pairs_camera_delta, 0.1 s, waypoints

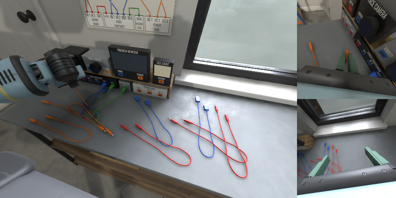R 432 8 230, 10 0 100, 99 11 -10, 110. L -361 -83 569, -43 8 90, 79 -44 42, 10. Base. Head 17 46. Camera 434, 0 -70 -72

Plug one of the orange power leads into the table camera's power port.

R: position x=+0 y=+0 z=+0 | L: position x=+18 y=+47 z=+15 rotation rx=+0.0 ry=+1.4 rz=+1.9 grip=-10 | base forward=+0 left=+0 turn_left=+0.0 | head pan=-0.3 tilt=+0.0
